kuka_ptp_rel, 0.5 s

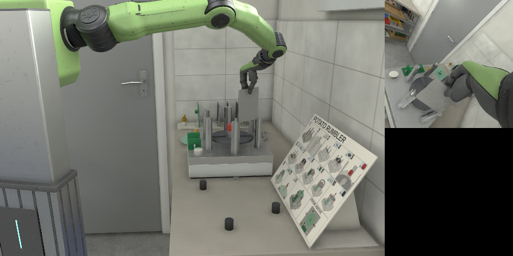R joints -42 106 58 59 70, 456 -579 1097, 21 1 -98, 70 70 16, 0, tips 15 40 123, 23 53 125, 6 53 125, -11 43 56. Torso joints 796. Base. Camera -878 -633 1360, 94 19 -30, 20 -98 -2

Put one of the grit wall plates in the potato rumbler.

PTP_REL {A1 0.07, A2 -0.07, A3 0.06, A4 0.04, A5 -0.03}
SET_torso({t1 -46.0})
